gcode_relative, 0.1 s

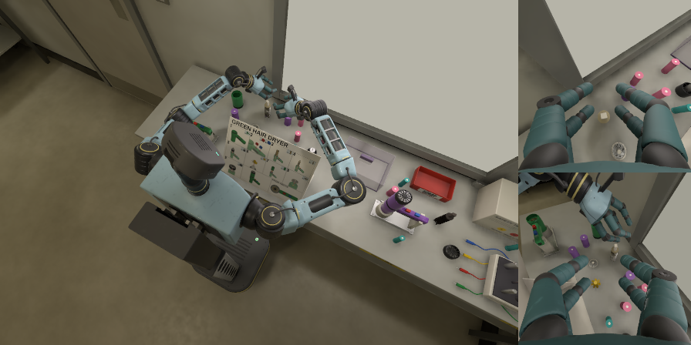R 563 -46 1090, 33 69 -64, 90 -44 0, 42, tips 19 -29 131, 19 29 131, -19 29 131, -19 -29 131. L 681 73 1008, 57 -46 -68, -63 -78 0, 30, tips 19 23 131, 19 -23 131, -19 -23 131, -19 23 131. Base. Camera -107 -314 1997, 35 21 -91, 47 -88 -2

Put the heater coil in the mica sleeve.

T1 G91 G1 X10.4 Y-19.7 Z-7.8 A0.4 B0.2 C-0.3 S42.4
